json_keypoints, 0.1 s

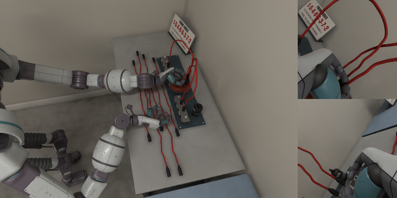R 794 -255 918, 91 35 -23, 33 -93 -12, 8, tips 24 38 133, 26 78 135, 9 54 93. L 1001 -148 949, 66 -72 -23, -72 -69 11, 0, tips 23 -45 133, 27 -70 136, 9 -56 78. Base. Camera 491 -655 1835, 24 47 -85, 89 -46 0
{"right": {"points": [685.3, -297.6, 946.5, 789.4, -242.3, 919.9, 798.6, -268.1, 916.6], "thumb": [23.9, 38.3, 133.0], "index": [26.2, 78.2, 135.2], "middle": [8.8, 54.3, 92.7]}, "left": {"points": [922.5, -62.0, 977.1, 994.1, -155.0, 950.2, 1008.5, -141.2, 948.1], "thumb": [23.1, -45.0, 133.0], "index": [27.1, -70.4, 135.7], "middle": [8.8, -56.2, 78.4]}, "base": [0.0, 0.0, 0.000]}

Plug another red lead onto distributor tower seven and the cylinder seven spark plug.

{"right": {"points": [685.3, -297.9, 946.1, 789.4, -242.5, 919.6, 798.6, -268.4, 916.3], "thumb": [23.9, 38.4, 133.0], "index": [25.4, 78.9, 135.7], "middle": [8.8, 54.3, 92.6]}, "left": {"points": [922.5, -61.5, 974.8, 994.3, -154.5, 948.2, 1008.7, -140.7, 946.1], "thumb": [25.2, -51.9, 129.9], "index": [28.4, -63.3, 131.7], "middle": [8.8, -56.1, 78.5]}, "base": [0.0, 0.1, 0.000]}
